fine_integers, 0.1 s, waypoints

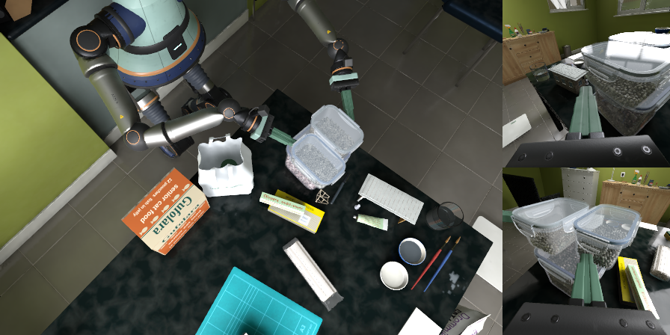R 677 -30 910, 87 34 -37, 35 -93 -2, 0. L 753 157 910, 73 -63 -26, -66 -75 -1, 0. Camera 838 -451 1841, -22 28 -94, 76 64 1
67715,-2972,90987,-23966,-4233,-16204,0,75339,15712,90986,20656,-7826,15869,0

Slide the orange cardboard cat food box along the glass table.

69276,-3163,90986,-23997,-4121,-16241,0,75314,15217,90789,20658,-7822,15879,28
